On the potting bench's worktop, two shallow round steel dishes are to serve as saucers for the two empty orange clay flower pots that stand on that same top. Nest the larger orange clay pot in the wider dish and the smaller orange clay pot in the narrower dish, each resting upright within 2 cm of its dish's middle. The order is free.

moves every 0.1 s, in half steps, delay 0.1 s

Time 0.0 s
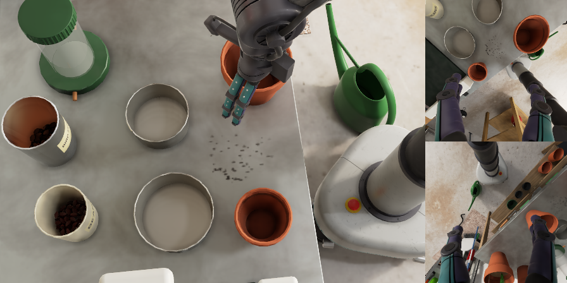C571 R566646368500600500437500423083t500450596i508549597m492549597e607574392 L505644316500600500563500577083t500550596i508451597m492451597e553572323

hold
L503512495495502503500t500496500i500504500m500504500
L509534487490504510500t500493500i500507500m500507500
L514554480482504517500t500490500i500510500m500510500
L520566473477506522500t500489500i500511500m500511500
L520572471476508526500t500490500i500511500m500511500
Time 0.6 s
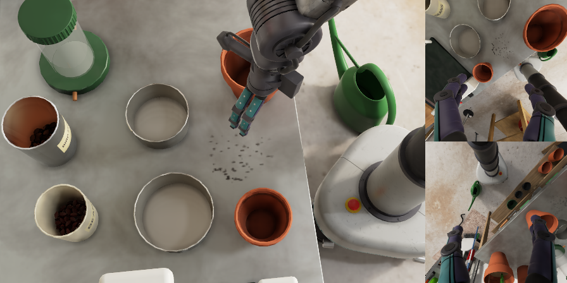C571 R566646368500600500437500423083t500450596i508549597m492549597e607574392 L507653313491599490565514575072t500542596i508459597m492459597e552573325

L518576471476508526500t500492500i500511500m500511500
L514580470475506525500i500511500m500511500
L512582472475506525500t500495500i500511500m500511500
L511580474475506525500t500495500i500505500m500505500
L515576476475508525500t500493500i500505500m500505500
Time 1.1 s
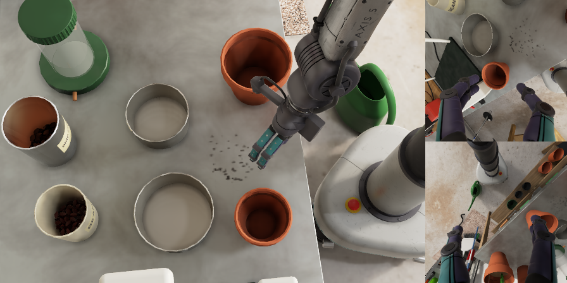C571 R566646368500600500437500423083t500450596i508549597m492549597e607574392 L511674304467589469563545563046t500532596i508474597m492474597e543583331

L527568477475506524500t500492500i500503500m500503500
L541556480475504524500t500500499i500504499m500504499
L540542484480506520500t500487497i500513497m500513497
L531530488487508516500t500498500i500501500m500501500
L518518491492506511500t500494500i500503500m500503500
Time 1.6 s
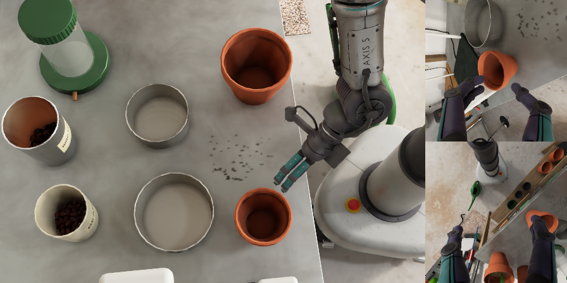C571 R566646368500600500437500423083t500450596i508549597m492549597e607574392 L520691298447571454554571546025t500520595i508484596m492484596e535611343

L507508497497502505500t500502501i500495501m500495501
hold
hold
L498502498t500499500i500500501m500500501
L492520490t500497500i500502500m500502500
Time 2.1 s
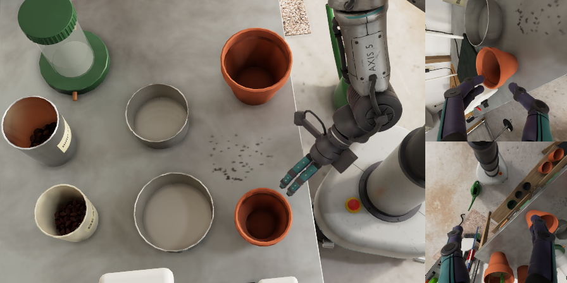C571 R566646368500600500437500423083t500450596i508549597m492549597e607574392 L521692298445569453552573545031t500522596i508479597m492479597e535614344

L485540483t500490498i500507499m500507499
L487540483t500497500i500503500m500503500
L490532488t500496500i500505500m500505500
L493524493t500496499i500503499m500503499
L495518495t500486495i500511497m500511497
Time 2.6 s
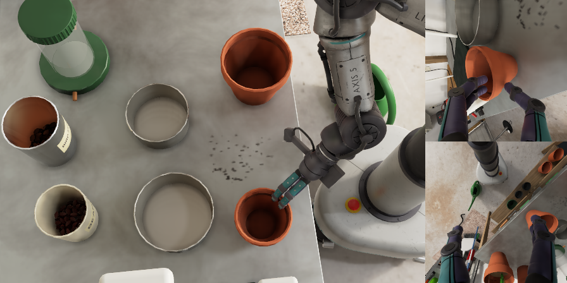C571 R566646368500600500437500423083t500450596i508549597m492549597e607574392 L518701294445569453552573545020t500516596i508484597m492484597e532622341

L496510497t500499500i500502500m500502500
Lt500493498i500506499m500506499
Lt500506503i500497502m500497502
Li500497501
Lt500504502i500499501m500498501
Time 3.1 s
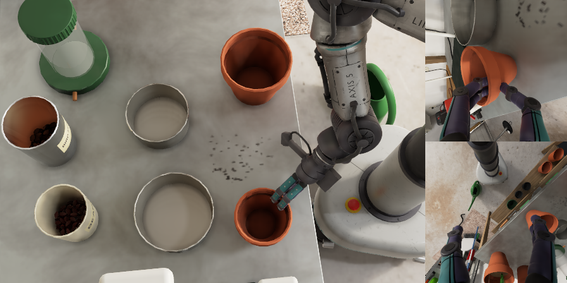C571 R566646368500600500437500423083t500450596i508549597m492549597e607574392 L517702294445569453552572545012t500512596i508489596m492488597e531625340

Li500504500m500499500
hold
Li500505500
Li500504500
Li500504500
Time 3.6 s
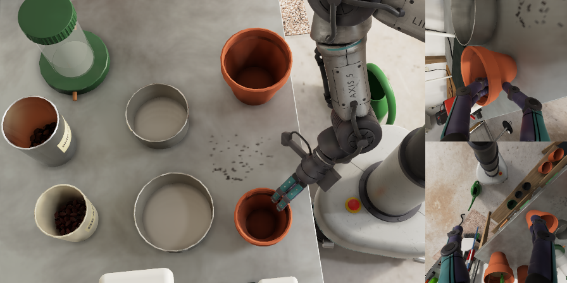C571 R566646368500600500437500423083t500450596i508549597m492549597e607574392 L517702294445569453552572545012t500513596i508493597m492487597e531625340

Li500505500
Lt500499500i500503500
Lt500488495i500508496m500509497
Lt500478488i500515491m500517493
Lt500474482i500520486m500521489
Lt500484490i500514491m500512494
L502496500t500484492i500515492m500510496
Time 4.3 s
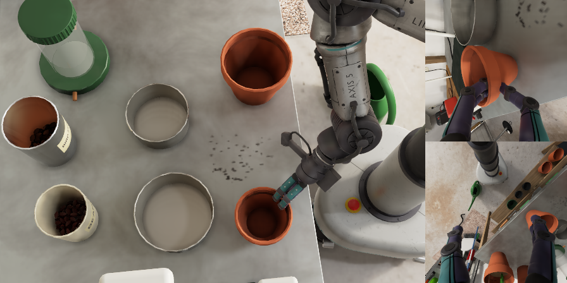C571 R566646368500600500437500423083t500450596i508549597m492549597e607574392 L517703294445569453552572545000t500507594i508497596m492493595e531625340

L500478502t500484491
L498460508500504500500i500516491m500511495
L491460523500516500500
L484466538500528500500t500483489i500517489m500512493
L480474547500534500500t500481487i500519487m500514492
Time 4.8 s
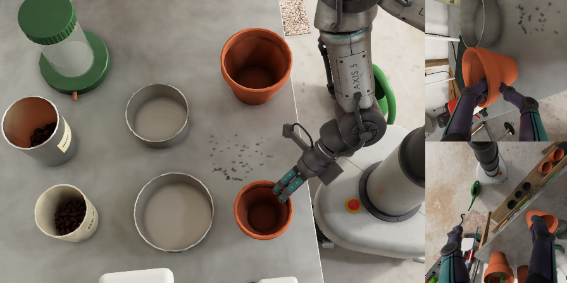C571 R566646368500600500437500423083t500450596i508549597m492549597e607574392 L516696296443569456555572542000t500507594i508497596m492494595e532618341

L476480550500536500500t500479485i500520486m500516491
L472482549500538500500t500478485i500521486
L466482548500538500500e514482511
L461478543500538502500e509476506
L455472540500538502500e503474495
